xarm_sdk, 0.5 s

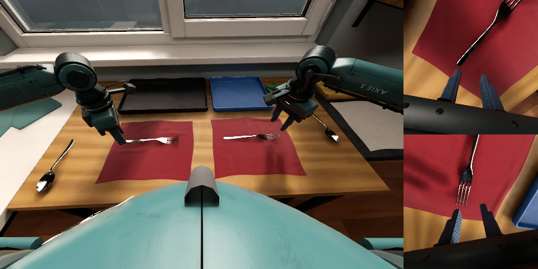R 451 -262 61, 9 -6 -99, 87 49 5, 34. L 392 254 64, -1 0 -100, -88 -48 1, 34. Base. Head 0 52. Camera 105 0 433, 62 0 -78, 0 -100 0
right.set_servo_cartesian([451.4, -262.2, 60.9, 177.1, 5.2, 119.1])
right.set_gripper_position(264)
left.set_servo_cartesian([392.0, 254.3, 64.1, 179.4, 0.0, -61.4])
left.set_gripper_position(263)
base.move(0.0, 0.0, 0.0)
head.move(0.0, 51.5)

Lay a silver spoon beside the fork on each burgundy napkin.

right.set_servo_cartesian([460.7, -308.1, 61.6, 176.4, 8.1, 133.9])
left.set_servo_cartesian([377.8, 298.1, 65.2, 179.6, 0.1, -46.4])
base.move(-0.1, 0.0, 0.0)
